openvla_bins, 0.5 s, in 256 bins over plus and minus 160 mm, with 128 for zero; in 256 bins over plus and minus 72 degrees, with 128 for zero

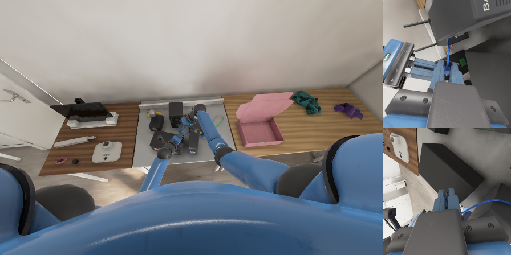R -84 15 891, -60 54 59, 67 -6 74, 9. L -74 52 875, 33 -42 85, -53 66 53, 16. Base. Camera 973, 0 -49 -87

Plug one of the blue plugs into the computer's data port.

128 128 128 128 128 128 86 128 128 128 128 128 128 0 128 128 128
